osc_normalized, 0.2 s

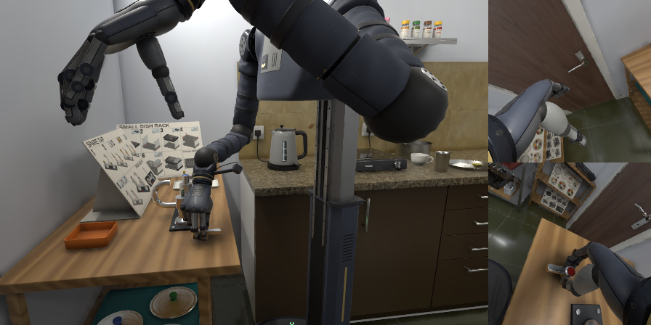R 335 7 17, 0 3 -100, 52 86 2, 21, tips 15 28 124, 24 63 125, 6 64 125, -10 43 56, -22 41 51. L 494 359 376, 0 0 -100, -100 0 0, 96, tips 15 12 123, 21 -106 124, 4 -106 125, -13 -107 122, -28 -104 102. Base. Camera 491 762 392, -34 -91 -22, -94 35 -1

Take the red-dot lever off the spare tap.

[0.000, 0.000, 0.000, 0.000, 0.000, 0.000, 0.42, 0.000, -0.023, 0.001, 0.004, 0.024, 0.002, -0.001, 0.023, 0.001, 0.000, 0.000, 0.000, 0.000, 0.000, 0.000, 0.000, 0.000, 0.000, 0.000, 0.000, 0.000, -1.00, 0.000, 0.000, 0.000, 0.000, 0.000, 0.000, 0.000, 0.000, 0.000, 0.000, 0.000, 0.000, 0.000, 0.000, 0.000, 0.000, 0.000, 0.000]
